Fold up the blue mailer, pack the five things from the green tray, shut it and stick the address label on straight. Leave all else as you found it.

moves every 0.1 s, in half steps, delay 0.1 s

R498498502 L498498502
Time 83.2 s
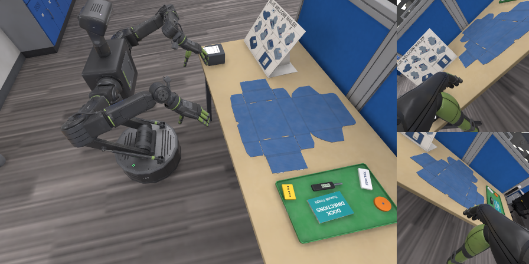C554 R479680397501600500600499505096t515488623i521606624m504606625r487607622l472604602e389636356 L482680495500600500400500495096t515512623i521394624m504394625r487393622l472396602e445648569

R498494502 L498494502
R498486502e500488500 L498486502e500488500
R500474502e500476500 L500474502e500476500
R500462502e500466500 L500464502e500466500
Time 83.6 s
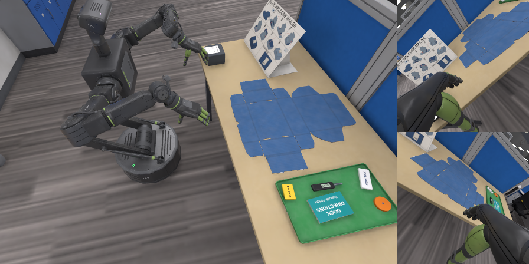C554 R479678397501600501600499505096t515488623i521606624m504606625r487607622l472604602e389634356 L482677495500600500400500495096t515512623i521394624m504394625r487393622l472396602e445646569

R498454502e500460500 L498456502e500460498
R498448502e500456500 L498448502e500454498
R498450502e500456500 L498450502e500454498
R498452502e500456500 L498454502e500456500
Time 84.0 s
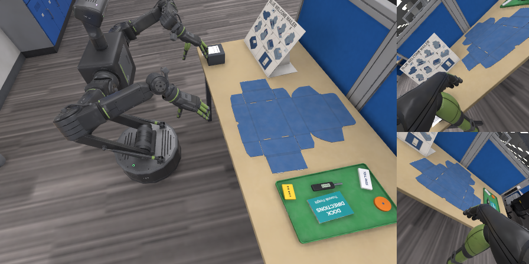C554 R479667397501600501600499504096t515488623i521606624m504606625r487607622l472604602e389624356 L482667495500600500400500495096t515512623i521394624m504394625r487393622l472396602e445636569

R498454502e500458500 L498456502e500458500
R498456502e500460500 L498456502e500458500
R498456502e500460500 L498456502e500458500
R498456502e500458500 L498456502e500458500
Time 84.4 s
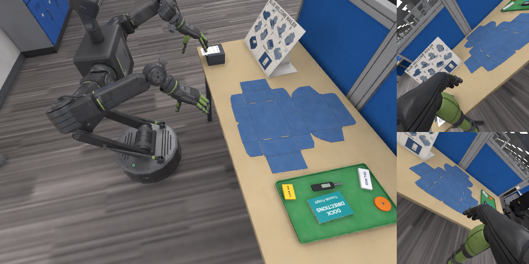C554 R479658397500600501600500504096t515488623i521606624m504606625r487607622l472604602e389615356 L482658495500600500400500495096t515512623i521394624m504394625r487393622l472396602e445627569

R498456504e500458500 L498456502e500458500
R498458504e500460500 L498458502e500460500
R498458502e500462500 L498460502e500460500
R498460502e500462500 L498460502e500462500
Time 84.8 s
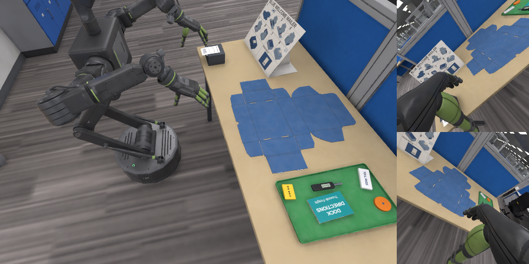C554 R479649397500600501600500505096t515488623i521606624m504606625r487607622l472604602e389606356 L482649495500600500400500495096t515512623i521394624m504394625r487393622l472396602e445618569

R498462502e500464498 L498462502e500464500
R498458502e500462498 L498460502e500462500
R498456502e500460500 L498458502e500460500
R498460502e500462500 L498460504e500462500
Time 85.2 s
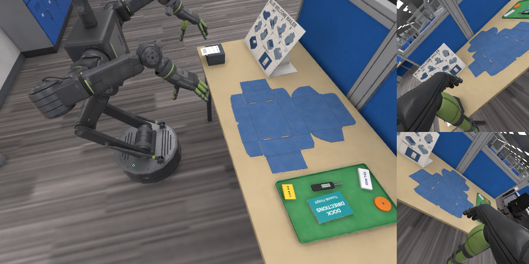C554 R480640397500600501600500505096t515488623i521606624m504606625r487607622l472604602e389597356 L482640495500600500400500495096t515512623i521394624m504394625r487393622l472396602e445609569

R498468504e500466498 L496468503e502466500
R498478504e502474496 L496480502e502474500
L498492502
hold
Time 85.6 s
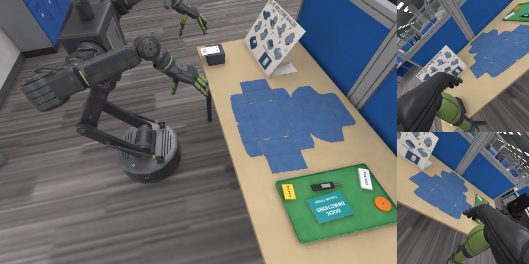C554 R480636397500600500600500505096t515488623i521606624m504606625r487607622l472604602e389592356 L482636495500600500400500495096t515512623i521394624m504394625r487393622l472396602e445604569

hold
hold
hold
hold
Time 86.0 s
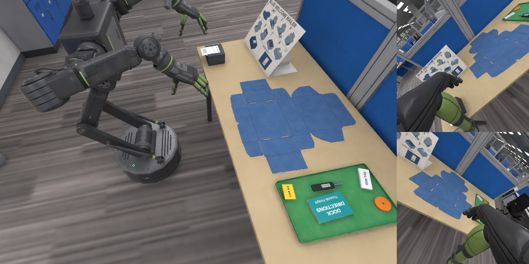C554 R480636397500600501600500505096t515488623i521606624m504606625r487607622l472604602e389592356 L482636495500600500400500495096t515512623i521394624m504394625r487393622l472396602e445604569

R498498504502502500500
R499500510510504499500
R498502520520506498500e497512496
R498502530532510500500e495514493
R499502538544514501500e495520491 L498496502
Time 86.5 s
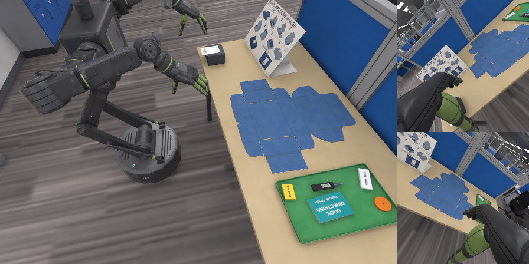C554 R480637400501599512600499501096t515488623i521606624m504606625r487607622l472604602e389594355 L482636495500600500400500495096t515512623i521394624m504394625r487393622l472396602e445604569

R503500545554518502500e495526489
R504494553562522503500e495536487
R505486557574526507500e496544485
R507478557585530510500e494548485
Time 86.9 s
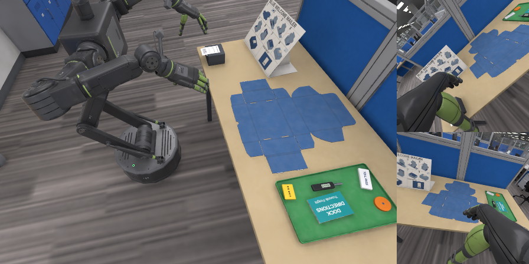C554 R481636412503585552599504486096t515488623i521606624m504606625r487607622l472604602e387601352 L482636495500600500400500495096t515512623i521394624m504394625r487393622l472396602e445604569

R512468554593532515500e496554485
R516458548600534520500e499558488
R522450539610536527500e503562490
R525446523617534534500e507566493
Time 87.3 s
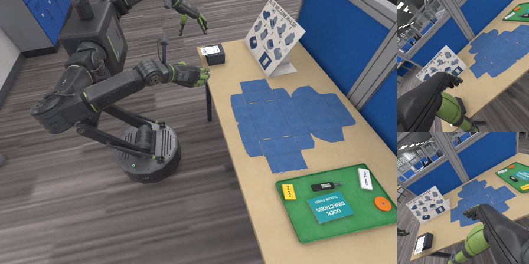C554 R485627424515530594591533475096t515488623i521606624m504606625r487607622l472604602e387613350 L482636495500600500400500495096t515512623i521394624m504394625r487393622l472396602e445604569

R532450506622532541500e509570495
R537458490627532548500e514572498
R543476477631530552500e520576504
R544496469634526556500
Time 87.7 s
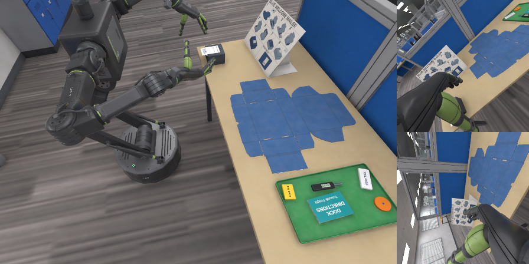C554 R494614423542451577570571507096t515488623i521606624m504606625r487607622l472604602e390629350 L482636495500600500400500495096t515512623i521394624m504394625r487393622l472396602e445604569

R546522465635522563500
R546550469633518564500
R540578485631518568500
R530604504628518572500e537568527
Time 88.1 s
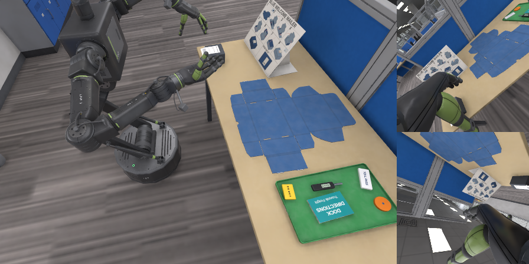C554 R506621412578438502543557571096t515488623i521606624m504606625r487607622l472604602e397644353 L482636495500600500400500495096t515512623i521394624m504394625r487393622l472396602e445604569

R517616524620516571500e541556529
R507624541614518572500e543550531
R500620546606524573500e546544534
R500606534598534570500e550534536
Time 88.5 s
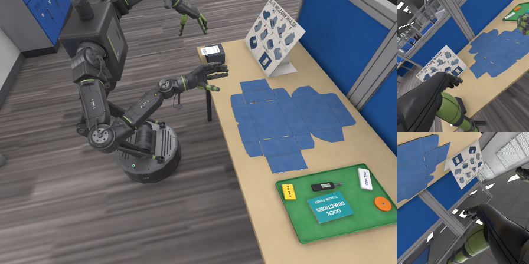C554 R511651416592507461539499592096t515488623i521606624m504606625r487607622l472604602e406656360 L482636495500600500400500495096t515512623i521394624m504394625r487393622l472396602e445604569

R507588513589544567500e550522534
R508570503577550562500e552512532
R502556504568550558500e552506532
R492544513560548556500e549502532
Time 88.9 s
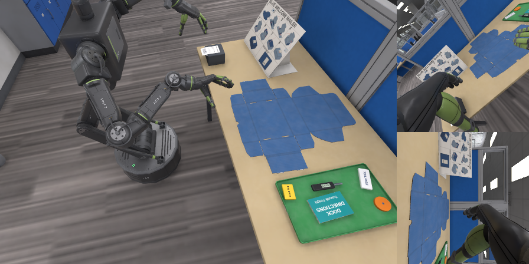C554 R511672419558572462574474562096t515488623i521606624m504606625r487607622l472604602e417659368 L482636495500600500400500495096t515512623i521394624m504394625r487393622l472396602e445604569

R485532522550544550500e547496530
R481522528541540545500e543494527
R479514528533536540500e539494527
R477506527526530535500e533494524
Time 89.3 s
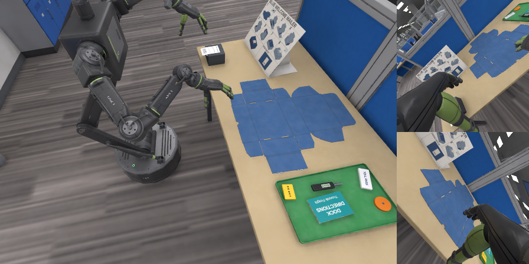C554 R506681425516597483596489527096t515488623i521606624m504606625r487607622l472604602e426658374 L482636495500600500400500495096t515512623i521394624m504394625r487393622l472396602e445604569

R477504525520526531500e528494521
R481500520515520524500e522494519
R486496516512516520500e518494514
R488496513507510513500e513496510
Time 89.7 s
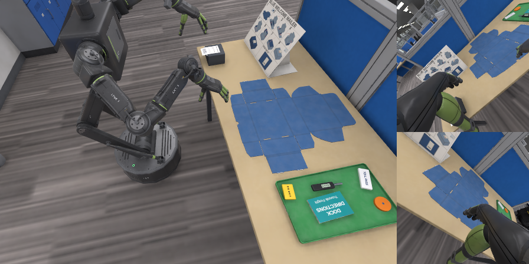C554 R501682430493600497599508509096t515488623i521606624m504606625r487607622l472604602e431657377 L482636495500600500400500495096t515512623i521394624m504394625r487393622l472396602e445604569

R491496507503504506500
hold
hold
hold
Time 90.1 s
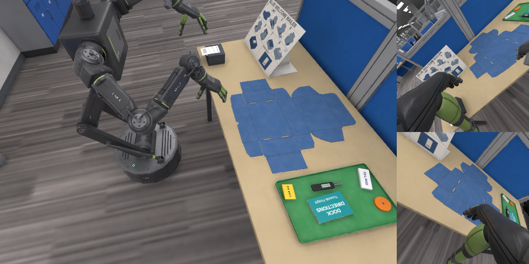C554 R500681432488599500599512506096t515488623i521606624m504606625r487607622l472604602e432656378 L482636495500600500400500495096t515512623i521394624m504394625r487393622l472396602e445604569

hold
hold
R498496502
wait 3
B501498501
B504491502
B509482503
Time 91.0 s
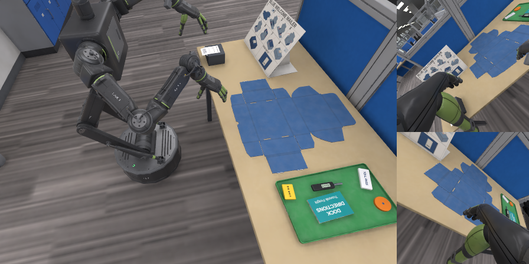C554 R500681431488599499599512506096t515488623i521606624m504606625r487607622l472604602e433656377 L482636495501600500400501495096t515512623i521394624m504394625r487393622l472396602e445604568

B514474505
R501502492 B517466507
B521458509
B524452510
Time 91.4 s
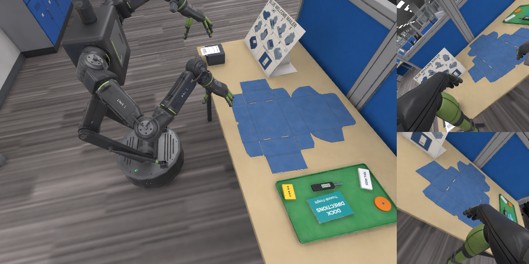C554 R510681420488599499599512508096t515488623i521606624m504606625r487607622l472604602e443656364 L490636483500600500400500493096t515512623i521394624m504394625r487393622l472396602e452604555

R498498498 B527448511
B529445512
B530442512
B531440513
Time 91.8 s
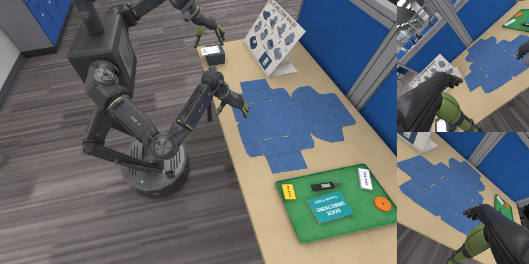C554 R526681401488599499599512511096t515488623i521606624m504606625r487607622l472604602e461656344 L504636464500600500401500489096t515512623i521394624m504394625r487393622l472396602e463604535

B530441513
B530442512
B529444511
B527447511
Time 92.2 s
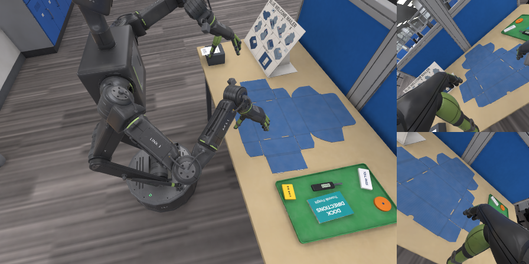C554 R543681382488599499598512515096t515488623i521606624m504606625r487607622l472604602e481656322 L519636444500600500401500486096t515512623i521394624m504394625r487393622l472396602e475604514

B523453510
B520460509
B517466507
B513474506
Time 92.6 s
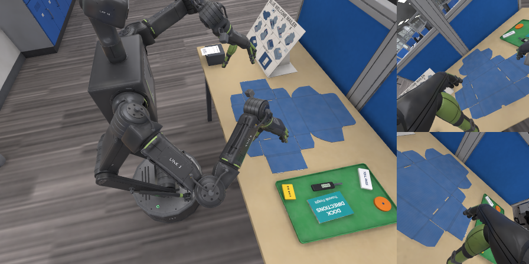C554 R556681369488599498598512518096t515488623i521606624m504606625r487607622l472604602e495656308 L530636430500600500401500483096t515512623i521394624m504394625r487393622l472396602e484604499

B509483504
B505491502
hold
hold
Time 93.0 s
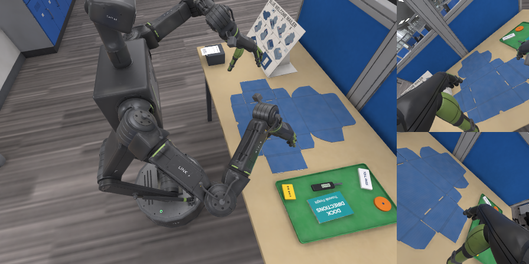C554 R560681366488599498598512519096t515488623i521606624m504606625r487607622l472604602e500656304 L534636427500600500402500482096t515512623i521394624m504394625r487393622l472396602e487604495

hold
hold
hold
hold
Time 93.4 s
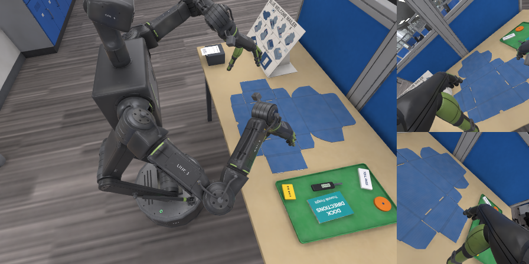C554 R559681366488599498598512519096t515488623i521606624m504606625r487607622l472604602e499656304 L533636427500600500402500482096t515512623i521394624m504394625r487393622l472396602e487604495

hold
hold
R500498502t500501500i500499500m500499500r500499500l500499500 L499502506t500499500i500501500m500501500r500501500l500501500
R512504503t500512501i500488501m500488500r500488500l500491505 L517524528500500502500t500489501i500512501m500512500r500512500l500509505
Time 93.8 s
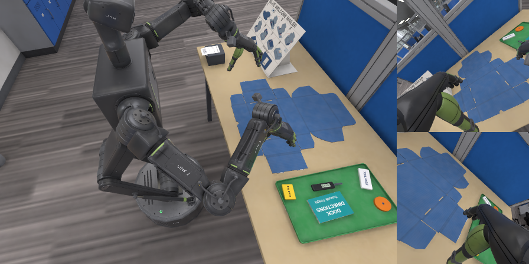C554 R560681366488599498598512519096t515488623i521605624m504606625r487607622l472604602e499656304 L533636427500600500402500482096t515512623i521395624m504394625r487393622l472396602e487604495

R524508505500502500500t500511501i500487501 L534548552500502504500i500513501l500508504
R532512506t500514501i500487501m500488500r500489500 L542560566t500485501i500513501m500512500r500512500
R531512508t500512500i500489500m500488500r500488500l501490503 L542560568498502502500t500487500i500511500m500512500r500512500l501510504
R530512504498502500500t500506500i500498500m500499500r500493500l501494502 L541558563500502504500t500494501i500503500m500502500r500507500l500505502
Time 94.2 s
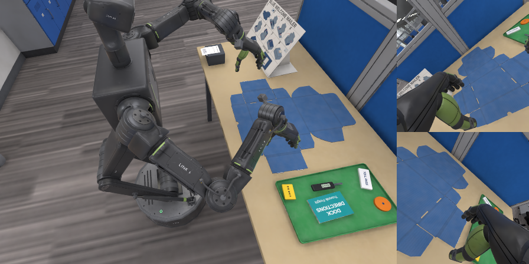C554 R566684367488599498598513518070t515504625i521589626m504591625r488592622l472593608e501657307 L543648440498600499401498483070t515496625i521411626m504409625r488409622l473408608e484613503

R530510504t501519500i500491500m500495500r500493500l500494501 L541558561t501481499i500510499m500505499r500506500l500505501
R530510504500502498500t500505500i500498500m500498500 L541560561500500502500t500496500i500502500m500501500
R530510504500502498500t501518498i500490499m500493499r500498500l499501499 L541560563498502502500t501482498i500509500m500507500e486530518
R530512504500502498500t499494500i500501500m500497500 L543560564498502502500t499507500i500498500m500503500e488526515
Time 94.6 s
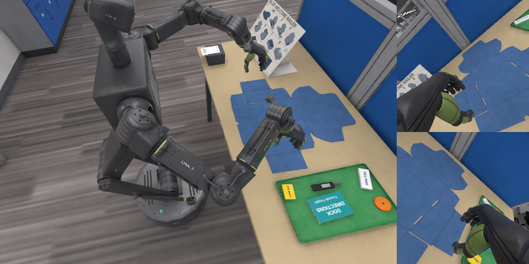C554 R573687367488599498598512516052t516517624i521582626m504586625r488585622l473584611e504658312 L552662453494600499401494485052t516483624i521418625m504414625r488415622l473413609e480621508

R530512504500502500500i500502500 L543558564500502502500m500502500
R532510504 L543558564500502502500
R530512504500502498500t500495500 L541560563500500504500
R530510504500502498500 L541558561
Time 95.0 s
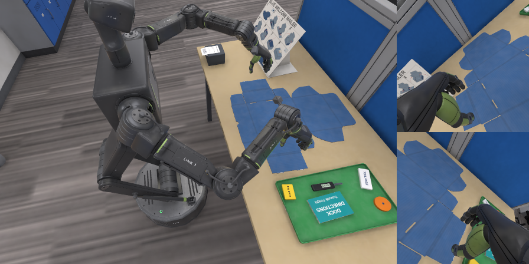C554 R580690368488599498598512515059t515510625i521584626m504585625r488585622l473583611e506657316 L562675467491600499401491486059t515490625i521416625m504416625r488415622l473413609e479627510

R530510502 L541558561500502502500
R530512504500502498500 L543558562500502502500
R530512504 L543560560500502502500
R532518504498502500500 L542562553500502502500
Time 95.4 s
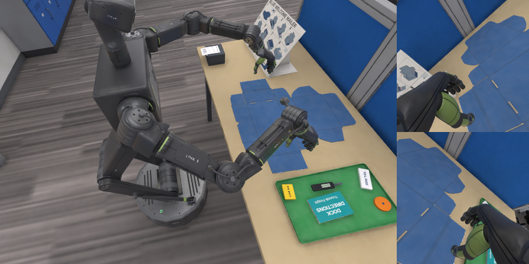C554 R588694369488599499598512514060t515509625i521584626m504585625r488585622l473583611e509657321 L572689481488599499401488487059t515491625i521416625m504416625r488415622l473413609e481634507

R532530502 L541564545
R534554504500502498500 L539574529500500500500
R532568504 L535576512
R518546502 L520546500
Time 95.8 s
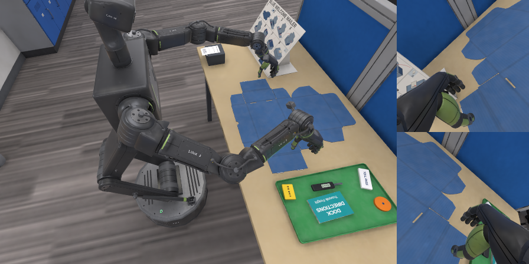C554 R595705370488599498598512512060t515509625i521584626m504585625r488585622l473583611e511658329 L580705489487599498402487488059t515491625i521416625m504416625r488415622l473413609e487642496

R504514500 L504512497
hold
L496496498
hold
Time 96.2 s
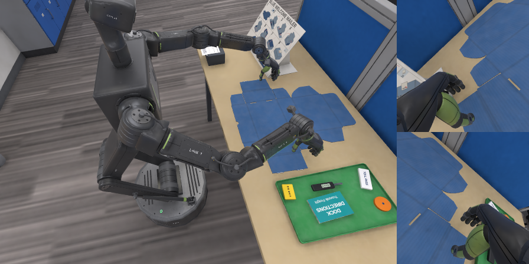C554 R596707370488599498599512512060t515509625i521584626m504585625r488585622l473583611e511658330 L581707488488599499402488488059t515491625i521416625m504416625r488415622l473413609e488643494

hold
hold
hold
L494494497
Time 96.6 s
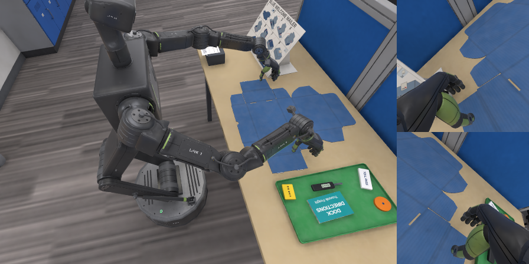C554 R596707370488599498599512512060t515509625i521584626m504585625r488585622l473583611e511658330 L582707488488599498402487488059t515491625i521416625m504416625r488415622l473413609e488643494

L492492499
L494494499
hold
hold
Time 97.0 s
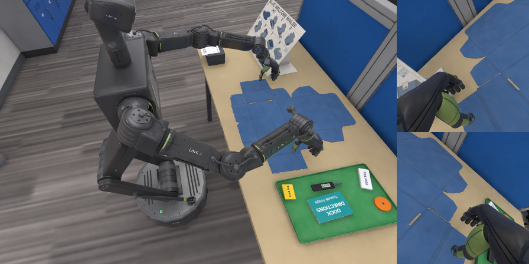C554 R596707370488599498599512512060t515509625i521584626m504585625r488585622l473583611e511659330 L581707488488599499402488488059t515491625i521416625m504416625r488415622l473413609e488643494

hold
R497516496 L496516498e506502487
R497536494 L496534498
R497544494 L498540498
R497540496 L498538500
